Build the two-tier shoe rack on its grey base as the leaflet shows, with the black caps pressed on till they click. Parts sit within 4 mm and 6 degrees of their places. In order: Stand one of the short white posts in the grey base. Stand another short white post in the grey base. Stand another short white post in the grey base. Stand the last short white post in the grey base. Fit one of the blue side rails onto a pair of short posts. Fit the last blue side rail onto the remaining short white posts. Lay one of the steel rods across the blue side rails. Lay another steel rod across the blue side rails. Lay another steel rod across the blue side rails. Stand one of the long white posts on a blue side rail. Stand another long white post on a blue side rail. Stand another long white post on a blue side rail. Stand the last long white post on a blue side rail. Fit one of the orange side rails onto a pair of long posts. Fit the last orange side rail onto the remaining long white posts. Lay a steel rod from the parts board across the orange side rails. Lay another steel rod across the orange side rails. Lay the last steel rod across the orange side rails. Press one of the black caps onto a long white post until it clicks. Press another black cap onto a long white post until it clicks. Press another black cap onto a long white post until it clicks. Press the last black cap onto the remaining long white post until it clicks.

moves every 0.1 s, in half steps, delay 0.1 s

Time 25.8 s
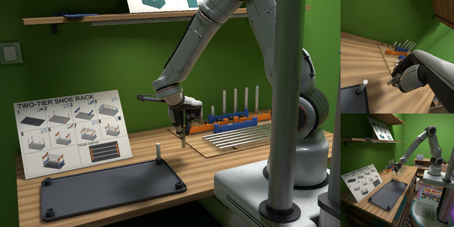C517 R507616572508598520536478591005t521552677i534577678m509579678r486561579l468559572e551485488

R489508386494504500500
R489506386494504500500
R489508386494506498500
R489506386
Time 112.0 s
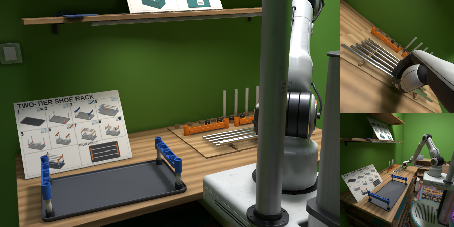C517 R596635614494599516461483591006t521553676i534580678m508581677r486558585l470557576e593499515

Rr499501496l500501497
hold
hold
R475490492496500501500r500502499l500501499
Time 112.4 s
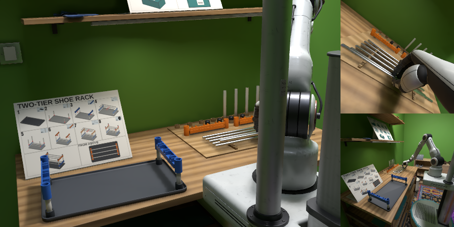C517 R596633614494599515461484591006t521553676i534580678m508581677r486558581l469559573e593497514

R446478485490500499500
R419470479486498498500
R403466474484498497500r499502499
R398466471482498497500
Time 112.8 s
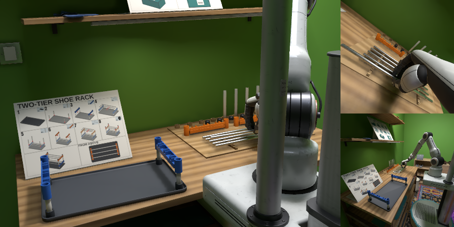C517 R583628611495600507461491592006t521553676i534580678m508581677r486560580l469559572e587493511

R396466470485498495500
R397468468487498496500
R397470466486498498500
R398472464488498498500
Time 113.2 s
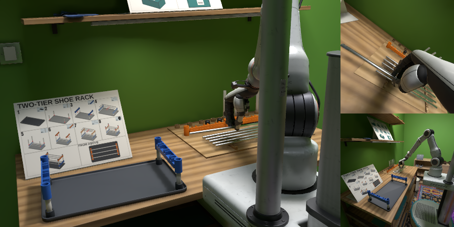C517 R564621605498600498460501592006t521553676i534580678m508581677r485561579l469560572e576487503

R399476463490498499500
R399476461490500497500
R401476461492500498500
R399478461494500498500
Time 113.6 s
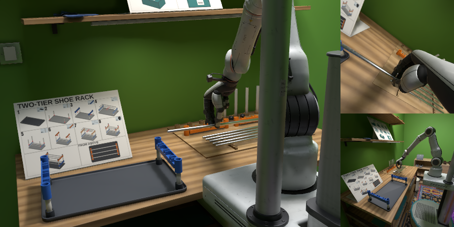C517 R542615597501600491459509591006t521553676i534580678m508581677r485561579l469560572e568483495

R400482459494502498500
R400484457
R400484457498502499500
R401486455500502500500
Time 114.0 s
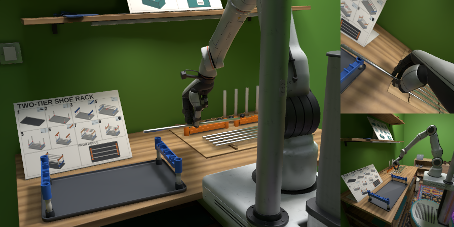C517 R517610586503599488460513591006t521553676i534580678m508581677r485561579l469560572e562482489

R399488454502502501500
R402494451504502501500
R400496450506502502500
R405496450506502502500
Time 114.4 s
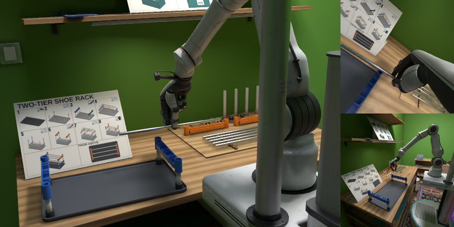C517 R495608576504599490461511591006t521553676i534580678m508581677r485561579l469560572e557481485

R403496449508502502500
R403498447508502502500
R404502445509502505500
R404502443511502505500
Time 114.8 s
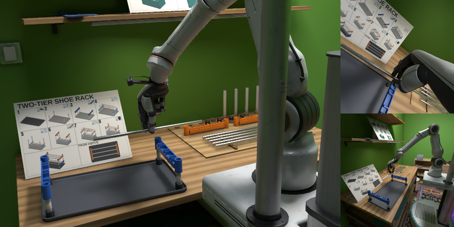C517 R474607565503600496462505592006t521553676i534580678m508581677r485561579l469560572e551481482

R404504443513504506500
R407508442515504507500
R409512441515502507500
R415516443515502507500
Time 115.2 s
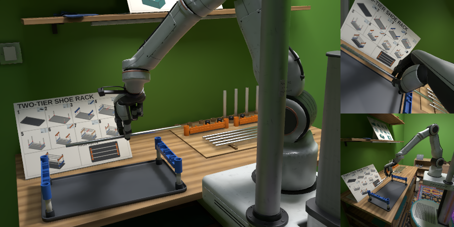C517 R453608553500600506464494593006t521553676i534580678m508581677r485561579l469560572e542484479

R424524447515504507500
R445532462512502508500
R469536478506500506500
R492524491
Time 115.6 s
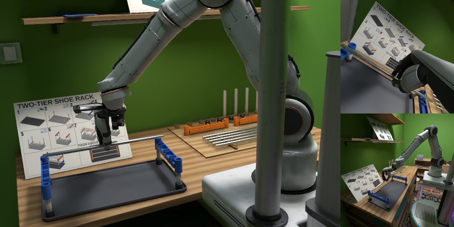C517 R438614543496599516467483593006t521553676i534580678m508581677r485561579l469560572e531488477

R501508498
hold
hold
hold
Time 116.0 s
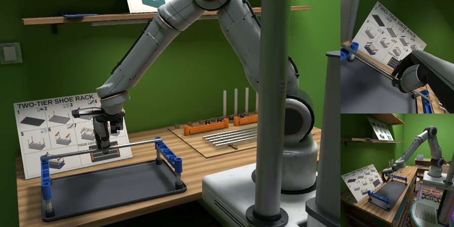C517 R437616543495599516467483593006t521553676i534580678m508581677r485561579l469560572e528490477

hold
R504500499
R508500500
hold
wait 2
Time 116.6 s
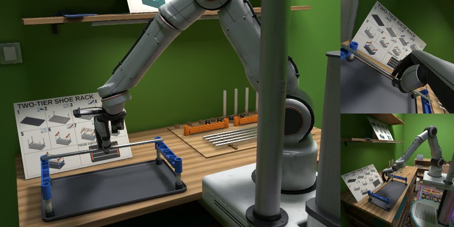C517 R438616543495599516467483593006t521553676i534580678m508581677r485561579l469560572e529489477

R502506501501500498500
R502512501
R501522498
R501526498
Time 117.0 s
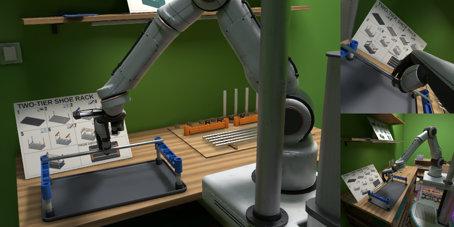C517 R438617543496599516466483593006t521553676i534580678m508581677r485561579l469560572e528490478

R502526499502500501500
R504518501
hold
R502502499
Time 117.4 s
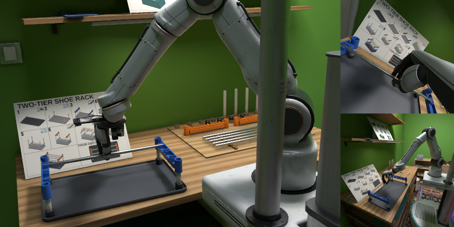C517 R437622543496598517466483593006t521553676i534580678m508581677r485561579l469560572e525492479

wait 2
Rt502516495i498492497m500492497
Rt501505498i499497499m500497499
Rt500499500i500501500m500501500
Rt500499500i500501500
Rt500499500i500502500m500502500
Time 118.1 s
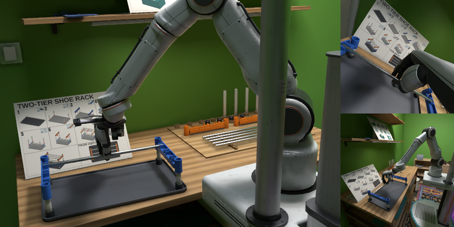C517 R437622543496598517466483593009t521551676i534581678m509582677r485561579l469560572e525492478

Rt500498500i500502500m500502500
Ri500502500m500502500
hold
R504496501t500499500i500502500m500501500r501497504l501497504
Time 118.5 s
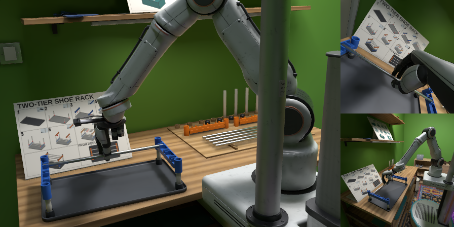C517 R437622543496598517466483593013t521549676i534583678m509584677r485561579l469560572e525492478

R507476504498500499500t500499500i500502500m500501500r501496506l500498504
R516454509496500499500i500501500m500501501r501497509l500497508
R544452528490500497500r500499505l501499505
R573464550487498494500t501500501r500500503l501500502
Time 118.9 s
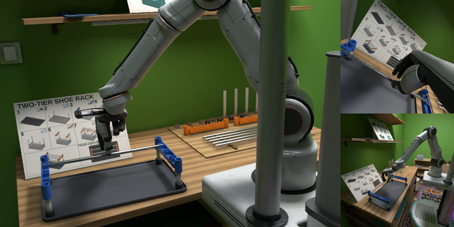C517 R440616545497599515466485593016t521548676i534585678m509585678r486557587l469556579e529490478

R588478561483498493500r499500503l501500502
R592484562483498493500
R593488560487498496500r500500503l500500502
R593490558489498496500r500500503l500500503
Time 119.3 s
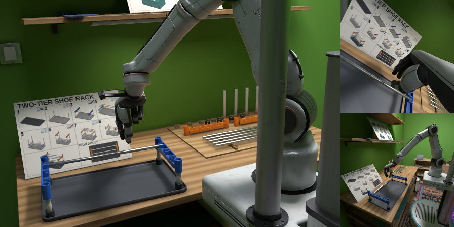C517 R458611557501600503464497593016t521548677i534585678m509585678r486557591l469556582e541485481

R594494556489498495500
R594496554491498495500
R595498552490498497500
R595498552492498498500
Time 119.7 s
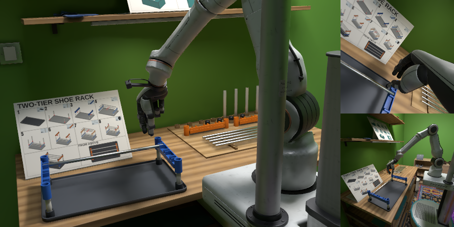C517 R475609568504600496463505593016t521548677i534585678m509585678r486557593l469556584e549482483

R595498552494500498500l501499500
R595500550494500498500
R598502549496498499500
R599504547496498499500
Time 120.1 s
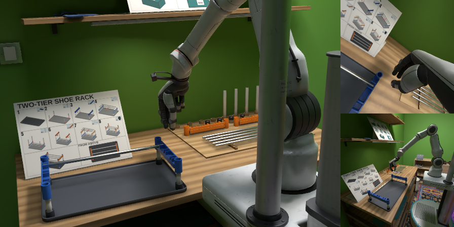C517 R498609581504599490462511592016t522548677i534585678m509585678r486557594l470555584e556482486

R599506547498498499500
R597508546500498500500
R598510543501498502500
R600512541
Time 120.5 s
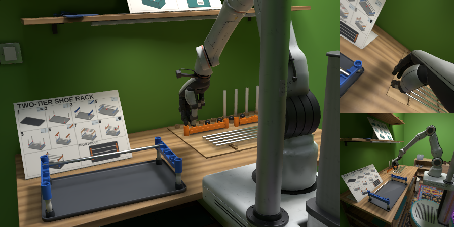C517 R519610592504599489461512591016t522548677i534585678m509585678r486557594l470555584e561482491

R600514541504498501500
R598516541506498502500
R597518538508500502500
R600520537510500503500
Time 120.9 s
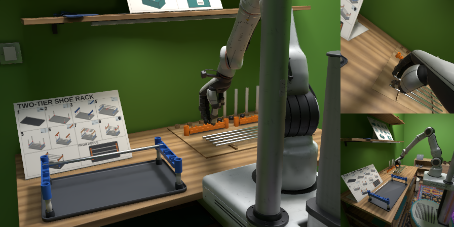C517 R540613601501600491460509591016t522548677i534585678m509585678r486557594l470555584e567484497

R598522536511500504500
R600522535512500502500
R599524532512500502500
R601526533514500502500
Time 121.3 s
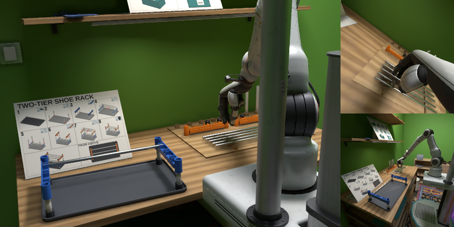C517 R559617609498600497460502592016t522548677i534585678m509585678r486557594l470555584e574487503

R601530531514502502500
R598532528516502503500
R592534526518500503500
R583538521516500503500
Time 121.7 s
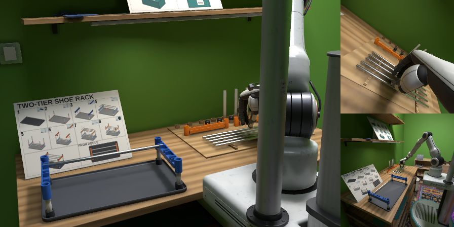C517 R583624618495600508461491592016t522548677i534585678m509585678r486557594l470555584e584492510

R560540514512502502500
R531540507508502500500
R510526501
R501508498
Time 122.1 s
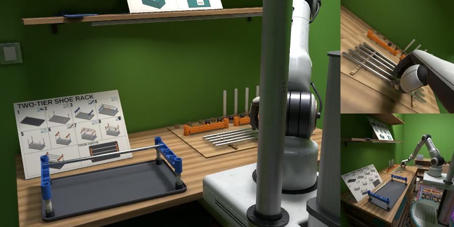C517 R593631621493599515462484591016t522548677i534585678m509585678r486557594l470555584e592499517

hold
hold
hold
hold
R497502497
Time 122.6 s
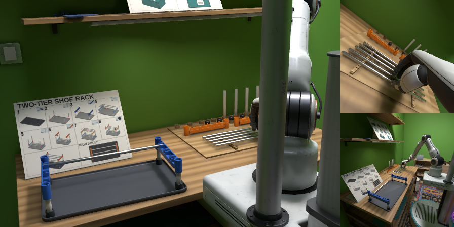C517 R594632622493599515462483591016t522548677i534585678m509585678r486557594l470555584e592499517

R495502496
hold
hold
R498520499
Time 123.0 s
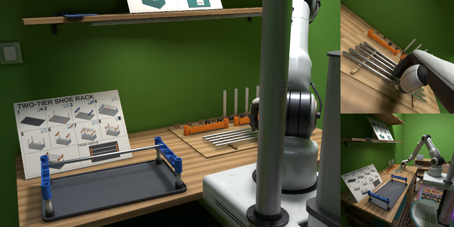C517 R593632621493599515462483591016t522548677i534585678m509585678r486557594l470555584e592499517

R498540501
R498550499
R498542499t500504500i500498500m500497500
R499526498t500506500i500495500m500495500
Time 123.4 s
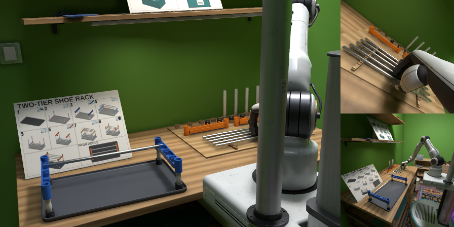C517 R593640622493599515462484591015t522548677i534585678m509585678r486557594l470555584e593503521

R499512498t500506500m500502501
Rt500504499i500495500
Rt500506498i500498499m500498499
Rt501515495i498493497m500493498r500501497l500501497
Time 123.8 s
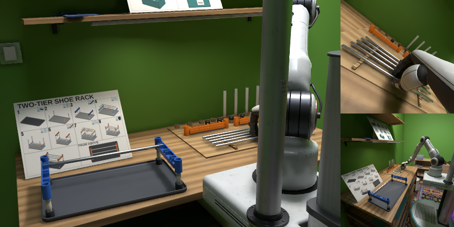C517 R593641622493599515462483591009t522552677i534582679m509582677r486557594l470555584e593504522

Rt502523491i497489495m500489496r500500496l501501496
Rt502526491i498488496m499489496r500500496
R499506498i498489496r500500496l501501496
R499490498r500500496
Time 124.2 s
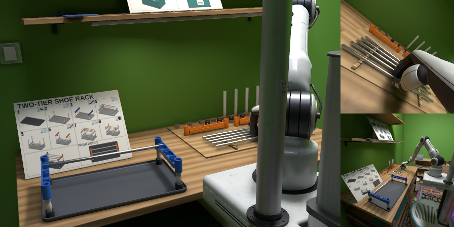C517 R593641622493599516462483591006t521553677i534580678m509581677r486557589l470556580e593504522

R499470498r500501496l501501497
R499456498t503524491m500489495r500501496l500501497
R499458498
R499478498r500501496l500501497
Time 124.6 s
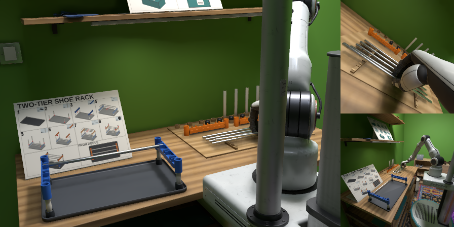C517 R593636622494599515462483591006t521554677i533581678m508581677r486558585l470558577e592501519

R501494498
Rt502524491r499501497l500501497
hold
R495498496r499502498
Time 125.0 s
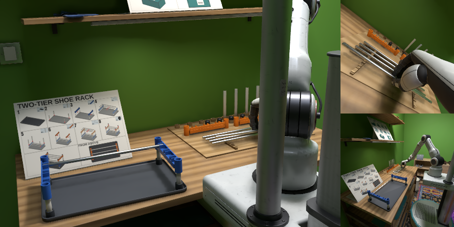C517 R593633622493599515462483591006t522554677i533581678m509581677r486559581l469559573e592500518

R474490488496498499500
R448480478490498497500
R422470468485498495500
R407464461483498495500
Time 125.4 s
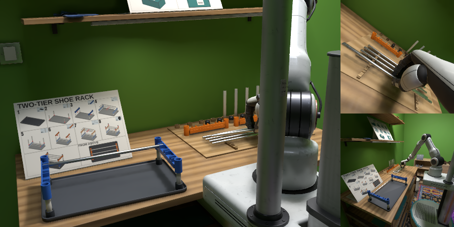C517 R586630619495599511461488591006t522554677i533581678m509581677r485560580l469559572e589497516

R400462457483498495500
R401466453484498497500
R400468450484498497500
R400470450487498496500
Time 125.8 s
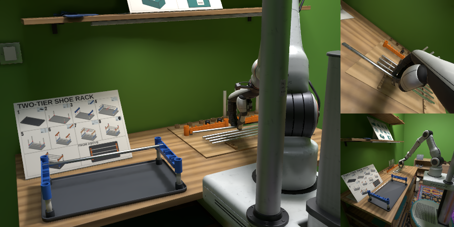C517 R565622609498600499460500591006t522554677i533581678m509581677r485560580l469559572e578489507

R402472451489498496500
R403472449489498496500
R403474447490500497500
R402476445492500498500
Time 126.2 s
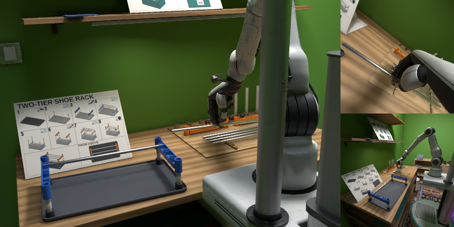C517 R544615598502600491459509591006t522554677i533581678m509581677r485560580l469559572e570484497

R402478445494500498500
R404480445495500496500
R404482443
R405484441498502499500
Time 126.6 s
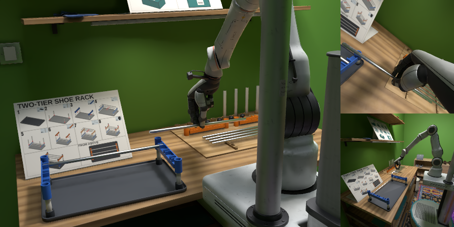C517 R523610586505599488459513590006t522554677i533581678m509581677r485560580l469559572e564481488

R406488440500502500500
R406492438502502501500
R407494436502502501500
R406494438504500501500
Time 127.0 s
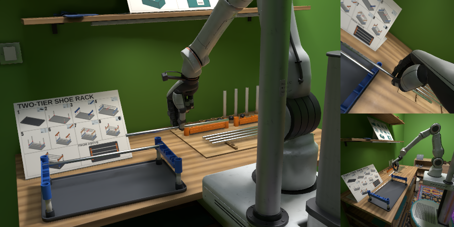C517 R505608574506599489460512591006t522554677i533581678m509581677r485560580l469559572e561479481

R409496436506500502500
R407496434508502502500
R408498432508502502500
R410502433509502505500
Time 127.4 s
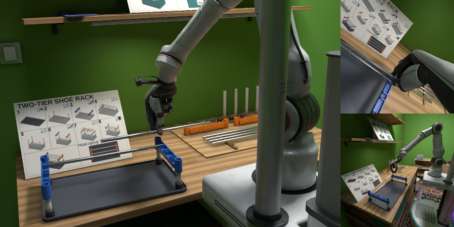C517 R485606560506600494461508592006t522554677i533581678m509581677r485560580l469559572e557479476

R410504431511502505500
R411506429511502505500
R413508429513502506500
R415512430515502507500
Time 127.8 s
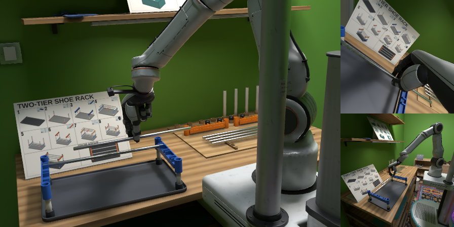C517 R462607544503600504462498593006t522554677i533581678m509581677r485560580l469559572e550480474

R419520429516502509500
R430526435514502509500
R451534454510502507500
R473538473505500504500
